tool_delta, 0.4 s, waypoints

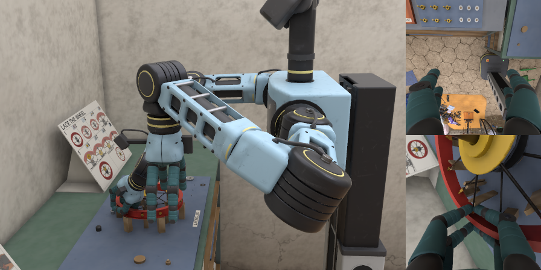R -272 598 1205, -52 73 44, 50 68 -54, 0, tips 18 -8 129, 19 7 129, -19 5 129, -19 -5 129. L -72 349 725, 0 100 0, 8 0 100, 112, tips 19 66 131, 19 -66 131, -19 -66 131, -19 66 131. Base. Camera 683, -1 30 95, 100 2 0

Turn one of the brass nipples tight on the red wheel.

R500497500480498512501t500511494i500481489m500481489r500519489 L500501500500500500500 B500500501
